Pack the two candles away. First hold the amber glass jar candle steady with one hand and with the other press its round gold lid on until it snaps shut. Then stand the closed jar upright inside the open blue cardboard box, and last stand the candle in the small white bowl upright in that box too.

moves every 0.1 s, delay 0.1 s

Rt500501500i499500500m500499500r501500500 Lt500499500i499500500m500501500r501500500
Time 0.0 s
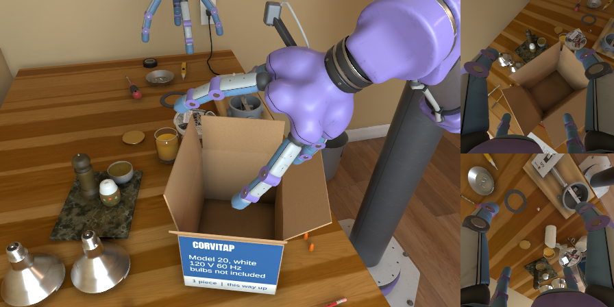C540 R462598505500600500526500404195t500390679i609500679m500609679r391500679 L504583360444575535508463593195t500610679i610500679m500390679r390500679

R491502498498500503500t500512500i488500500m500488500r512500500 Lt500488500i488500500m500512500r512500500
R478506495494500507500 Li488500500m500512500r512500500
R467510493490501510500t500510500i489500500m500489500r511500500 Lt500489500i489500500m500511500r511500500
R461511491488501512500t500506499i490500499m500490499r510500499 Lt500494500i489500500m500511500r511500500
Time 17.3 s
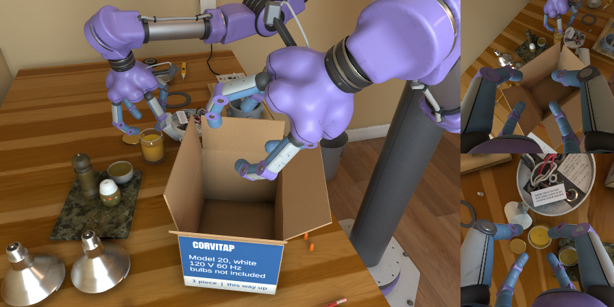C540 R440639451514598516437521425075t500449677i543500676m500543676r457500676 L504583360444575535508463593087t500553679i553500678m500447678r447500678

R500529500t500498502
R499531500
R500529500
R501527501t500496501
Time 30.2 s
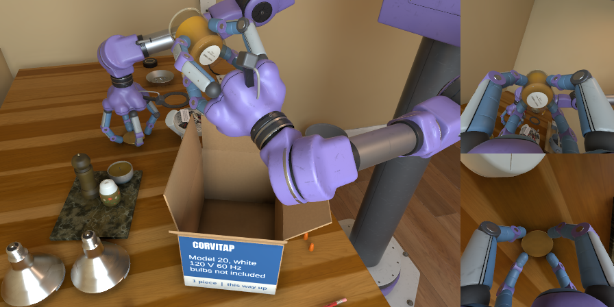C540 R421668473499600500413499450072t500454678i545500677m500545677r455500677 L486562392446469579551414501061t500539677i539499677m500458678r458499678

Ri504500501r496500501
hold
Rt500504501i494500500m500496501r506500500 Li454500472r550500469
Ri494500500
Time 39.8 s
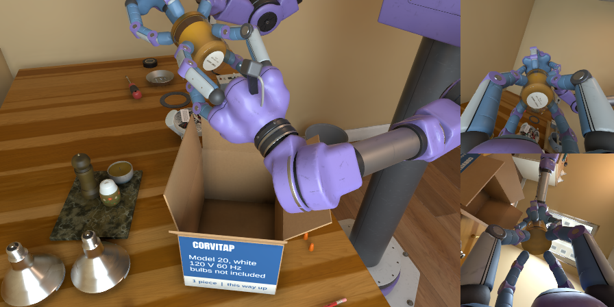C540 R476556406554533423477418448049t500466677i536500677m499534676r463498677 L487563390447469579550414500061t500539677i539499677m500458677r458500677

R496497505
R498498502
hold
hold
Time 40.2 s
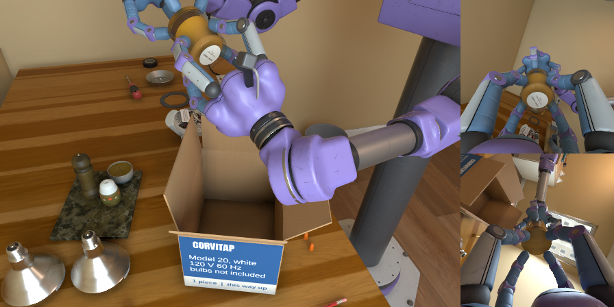C540 R475555408554533423477418448049t500466677i536500677m499534676r463498677 L487562392447469579551414500061t500539677i539499677m500458677r458500677

Ri474500487m501477488
Rt500507496i483500492m501486493r517502492
Rt500493500i502500499m501504499r499502499
Rt500482502i515500502m501518502r486502502
Rt500480503i518500502m500521503r482502503
Rt500483503i517500502m500517503r480503503
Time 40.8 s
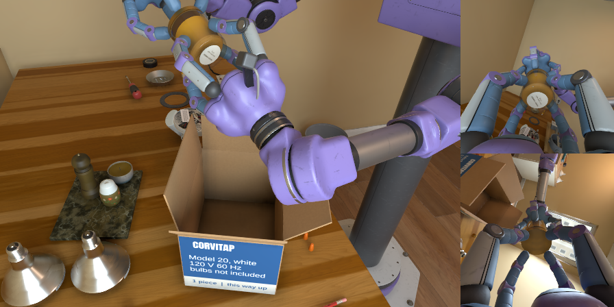C540 R475555408554533423476418448068t500455677i543500677m500542677r458499677 L487562392447469579550414500061t500539677i539499677m500458677r458500677

Rt500495501i507500501m500507501r491501501
Rm500501500r499500500
Rt500502500
hold
hold
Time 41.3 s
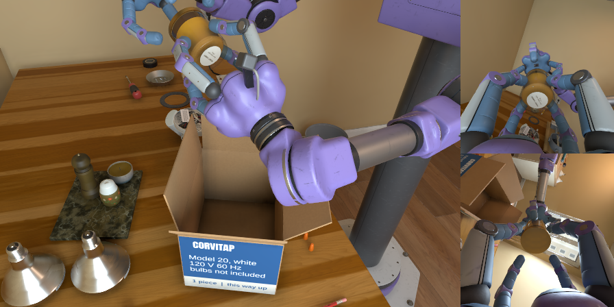C540 R475555408554533423476418448088t500446679i554500679m500553679r446500679 L487562392447469579550414500061t500539677i539499677m500458677r458500677

R502502497503500498500
R505503493506500495500
R507504488510500492500
R508506487512500490500
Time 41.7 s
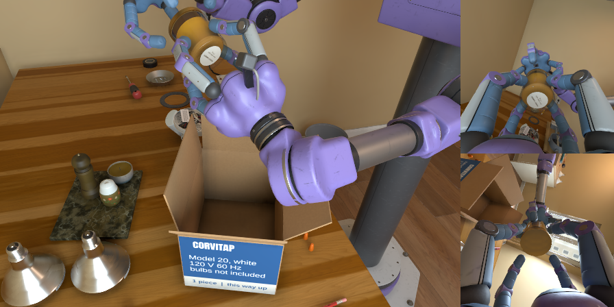C540 R477556405557535426471424442087t500447679i554500679m500553679r447500679 L487562392447469579550414500061t500539677i539499677m500458677r458500677

R508505487512500490500
R507505489510500491500
R505502493506500495500
hold
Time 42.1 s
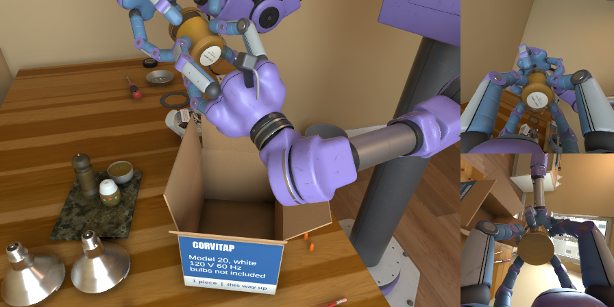C540 R480558401561538431462437432087t500447679i554500679m500553679r447500679 L487562392447469579550414500061t500539677i539499677m500458677r458500677

R500500500
R500500500500500500500
R500500500
Rt500506500i495500500m500495500r505500500
hold
Rt500506500i495500500m500495500r505500500
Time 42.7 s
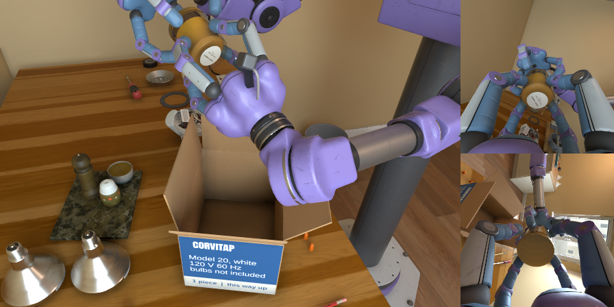C540 R480558401561538431462437432082t500450679i552500679m500551679r449500679 L487562392447469579550414500061t500539677i539499677m500458677r458500677

Rt500506500i495500500m500495500r505500500
Rt500506500i495500500m500495500r505500500
Rt500501500i495500500m500495500r505500500
Ri495500500m500495500r505500500
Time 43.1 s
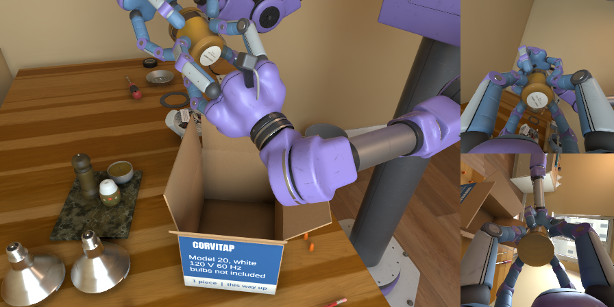C540 R480558401561538431462437432070t500455680i545500679m500545679r455500679 L487562391447469579550414500061t500539677i539499677m500458677r458500677

Ri495500500m500495500r505500500
Ri494500500m500495500r502500500
Ri499500500m500499500r500500499
Rt500509497i490500496m500491497r511500496
Rt500516494i480500491m500481492r522500491
Rt500521492i472500487m500474488r529500488
Ri473500488
hold
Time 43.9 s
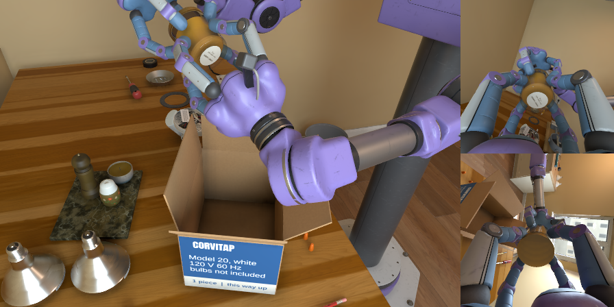C540 R480558401561538431462437432063t500457679i541501678m500540678r459500678 L487562392447469579550414500063t500540678i540499678m500457678r457499678

hold
Lt500482492i474501488m500528488r528500488
Lt500499500i499500500m500501500r501500500
Lt500502500i502500500m500498500r498500500
Lt500504500i503500500m500497500r497500500
Lt500511500i512501500m500491500r490501500
Lt500512500i514501500m500489500r489501500
Lt500509501i510501501r492501501
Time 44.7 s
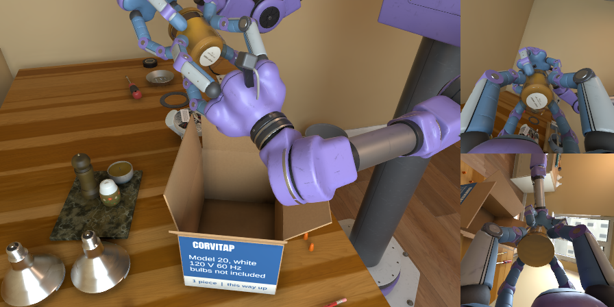C540 R480558401561538431462437432063t500457679i541501678m500540678r459500678 L487562392447469579551414500081t500550678i550499678m500449678r449500678

Lm500497501r498500501
hold
L501501499
L505503493m500501500
L511506483
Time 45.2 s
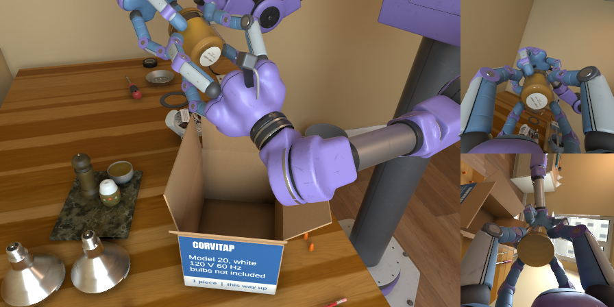C540 R480558401561538431462437432063t500457679i541501678m500540678r459500678 L487562391447469579551414500088t500554679i554500679m500445679r446500679

Ri474498489 L518508476500499500500
L524509474500498500500
R497498503 L531507472500496501500
R492496508500501500500 L540505470500494502500
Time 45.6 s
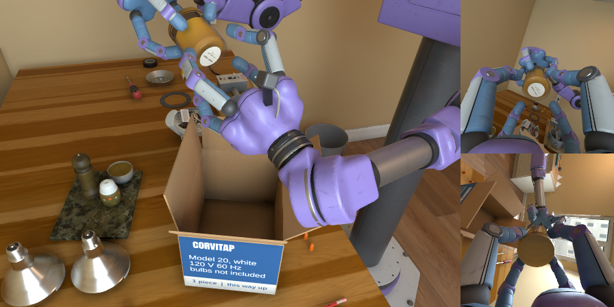C540 R480558401561538431462437432063t500457679i541500678m500540678r459500678 L495565381445469578550414501088t500554679i554500679m500446679r446500679

R483496506502503501500 L547503469501492502500
R473499497506505502500 L551502470501491501500
R473504483509509503500 L553502472501491501500
R484509470511512502500 L554501474502491501500
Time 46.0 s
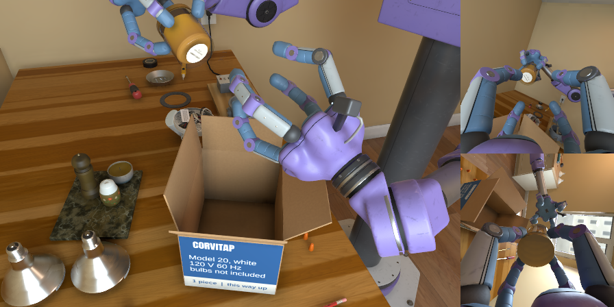C540 R471558401557543430460440430063t500457679i541500678m500540678r459500678 L515566368436468570551414508088t500553679i554500679m500446679r446500679

R503514462513516499500 L554499475502490501500
R520518458515519497500 L555498475501489501500
R534520458515521495500 L555498476500489500500
R541519460514521494500 L555498477500489499500
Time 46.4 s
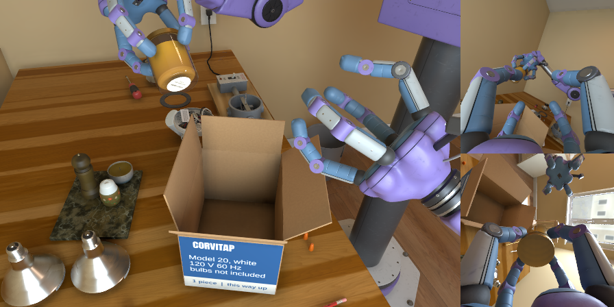C540 R476566383539558429439458432063t500457679i541500678m500540678r459500678 L540566356425468557549414516088t500553679i554500679m500446679r446500679

R542521464514519494500 L549498478499491500500
R542525468515517495500 L540499481500494500500
R539533475518514497500 L527500486500496500500
R534541484520509500500 L516500491
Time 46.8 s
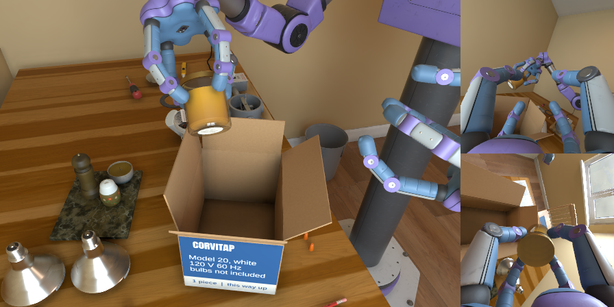C540 R490576371527570433422475442063t500457679i541500678m500540678r459500678 L556566348419470550545413521088t500553679i554500679m500446679r446500679

R526547496522504503500 L507500496
R517551506523499505500
R509551514523495506500
R504552519523492506500
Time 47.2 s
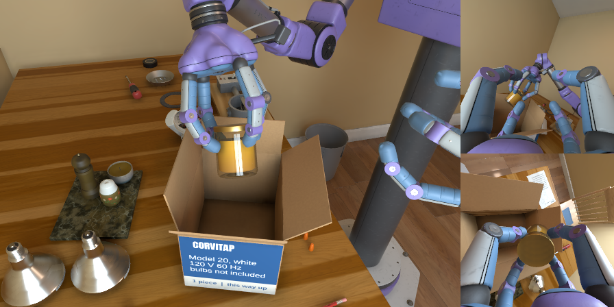C540 R500597371520588458421490440063t500457679i541500678m500540678r459500678 L559566347419469549546414522088t500553679i554500679m500446679r446500679

R502552521522491507500
R501552521521491507500
R501553519520492506500m499475489r527500489
R500554516517494505500
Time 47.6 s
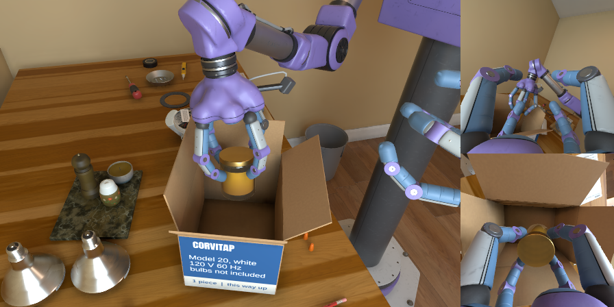C540 R501620381515598490429503430063t500457679i541500678m500540678r459500678 L559565347419469549546414522088t500553679i554500679m500446679r446500679

R501551511512496504500
R500545506506497503500
R499540502
R499538500
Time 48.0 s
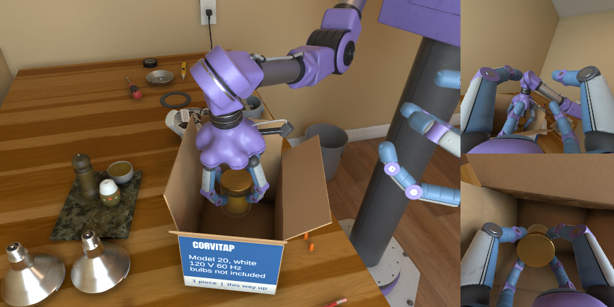C540 R501643386510599506433512427063t500457679i541500678m500540678r459500678 L559566347419469549546414522088t500553679i554500679m500446679r446500679

R500535500
R499528499
R499518499
hold
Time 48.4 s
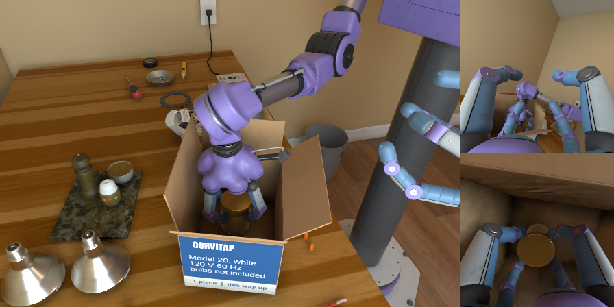C540 R500655386510599506433511427063t500457679i541500678m500540678r459500678 L559566347419469549546414522088t500553679i554500679m500446679r446500679

hold
R500502500
hold
R500499500500500500500
hold
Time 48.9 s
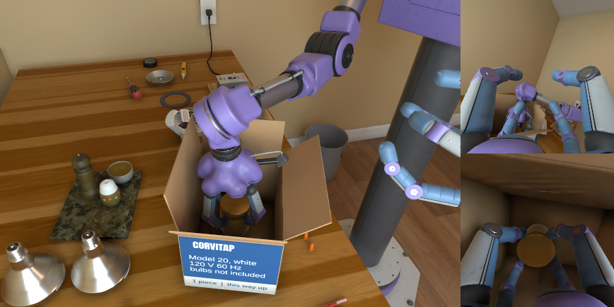C540 R500655386510599506433512427063t500457679i541500678m500540678r459500678 L559565347419469549546414522088t500553679i554500679m500446679r446500679

Ri474497489m498474489r527499489
hold
R500499500
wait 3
Rt500518493i475497489m498476489r526499489
R500500500t500509497i488499496m499488496r513500496
Rt500499500i500500501m500500501r500500501
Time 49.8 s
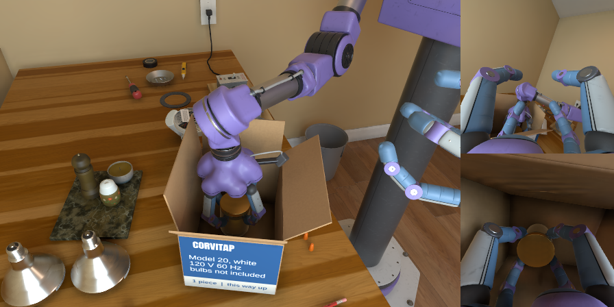C540 R500655386510599506433511427064t500457679i541500679m500540678r458500679 L559566347419469549546414522088t500553679i554500679m500446679r446500679

Rt500498500i502500500m500502500r498500500
Rt500496500i504500500m500504500r496500500
Rt500494500i507500499m500508499r493500499
Ri508499500m500508500
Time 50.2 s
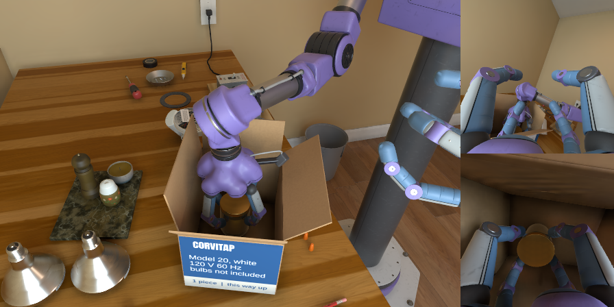C540 R500655386510599506433511427076t500451679i546501679m500546679r453500679 L559565347419469549546414522088t500553679i554500679m500446679r446500679

Rt500498500i505499500
Rt500501500m500502500r499500500
hold
hold
R500495500
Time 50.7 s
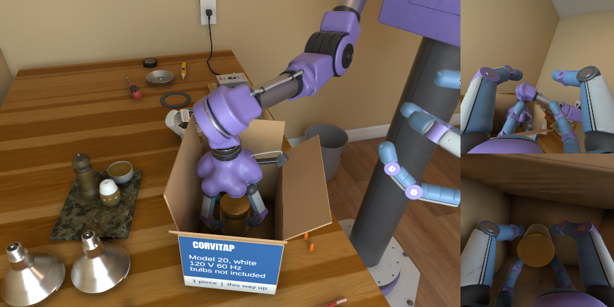C540 R500655386510599506433511427079t500451679i550500679m500549679r451500679 L559566347419469549546414522088t500553679i554500679m500446679r446500679

R500487500
R501473500
R501459500500501500500
R499449498499502500500
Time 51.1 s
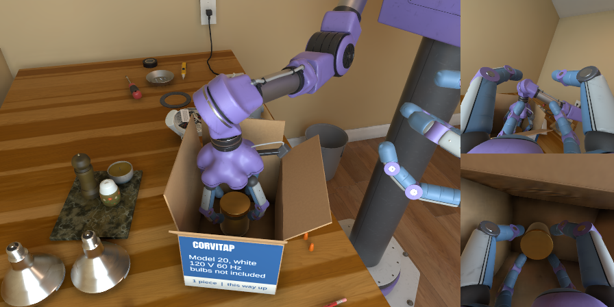C540 R501644386510599505433511427079t500451679i550500679m500549679r451500679 L559566347419469549546414522088t500553679i554500679m500446679r446500679

R497444496498503500500
R495442491496507500500
R493443486493511501500
R490445482490515501500
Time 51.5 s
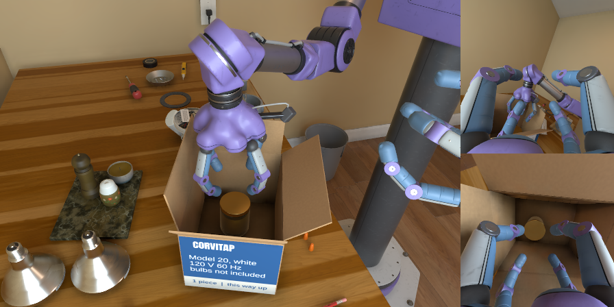C540 R498618381508600495424503435079t500451679i550500679m500549679r451500679 L559566347419469549546414522088t500553679i554500679m500446679r446500679

R489447480489516501500
R488447479488518501500
R486448479487519501500
R479453484486518502500
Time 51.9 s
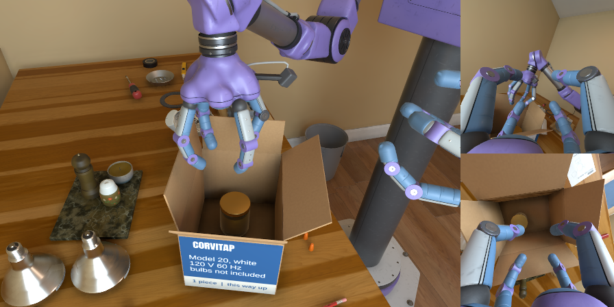C540 R493598372504598479411494455079t500451679i550500679m500549679r451500679 L559565347419469549546414522088t500553679i554500679m500446679r446500679

R471459493487517504500
R463473507490515505500
R456488521494512505500
R453503530497507505500
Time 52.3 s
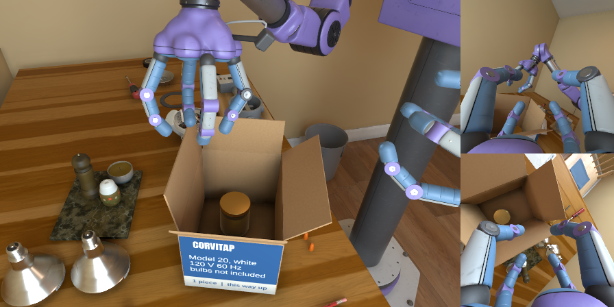C540 R478586374492594466404483477079t500451679i550500679m500549679r451500679 L559565347419469549546414522088t500553679i554500679m500446679r446500679

R455512535499504505500
R459518537501502505500
R460521537503500505500
R461522537504499504500
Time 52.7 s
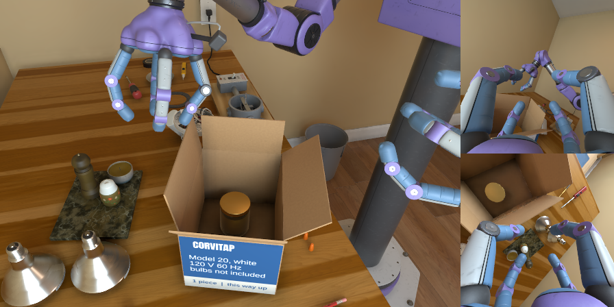C540 R460592389484593467405477480079t500451679i550500679m500549679r451500679 L559566347419469549546414522088t500553679i554500679m500446679r446500679

R461523538504500504500
R462523538504500504500
R462523537504500504500
R462523537505500503500
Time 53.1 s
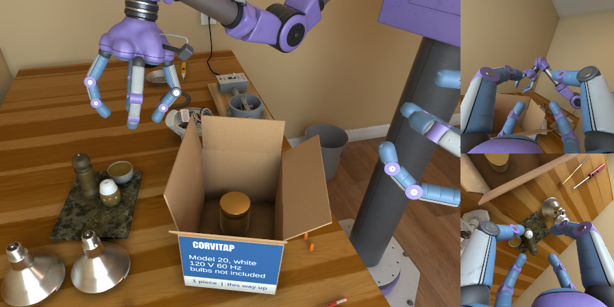C540 R441603407480594473406473477079t500451679i550500679m500549679r451500679 L559566347419469549546414522088t500553679i554500679m500446679r446500679

R462523538506501502500
R464527536507501502500
R467532533508501501500
R475541525507501500500
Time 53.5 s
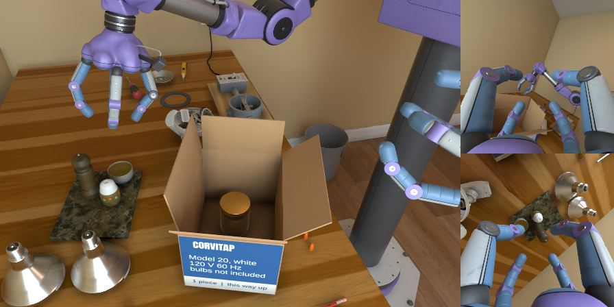C540 R427616422479596484406475476079t500451679i550500679m500549679r451500679 L559565347419469549546414522088t500553679i554500679m500446679r446500679

R483549516505501500500
R492553509
R497550503
R500545500
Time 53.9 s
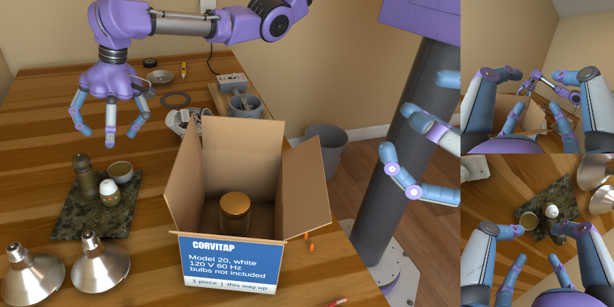C540 R423637426479597487406476475079t500451679i550500679m500549679r451500679 L559565347419469549546414522088t500553679i554500679m500446679r446500679

R501541498
R501535498
R501529498
R501518499
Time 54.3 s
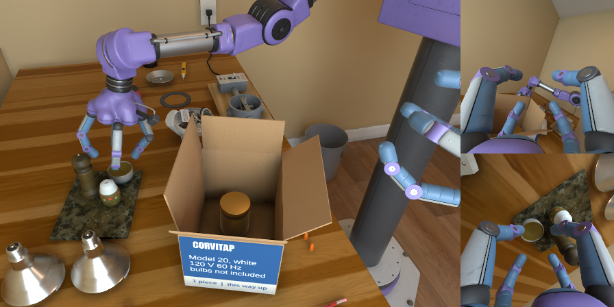C540 R423650426479597487406476475079t500451679i550500679m500549679r451500679 L559565347419469549546414522088t500553679i554500679m500446679r446500679

R501508499
R500502500501500500500
hold
hold
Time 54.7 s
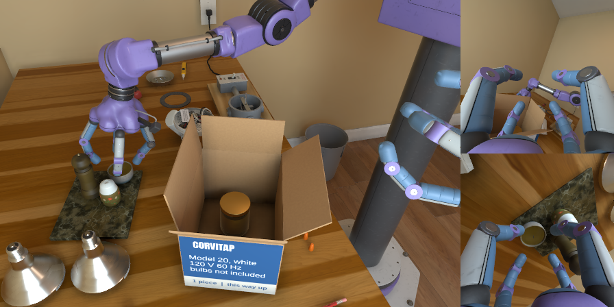C540 R423652426479597488406476475079t500451679i550500679m500549679r451500679 L559566347419469549546414522088t500553679i554500679m500446679r446500679

R500510500t500501500i499500500m500499500r501500500
R501521500t500506498i492500498m500492498r508500498
R502526501t500501500i499500500m500499500r501500500
R501522501t500507498i490500497m500490497r510500497
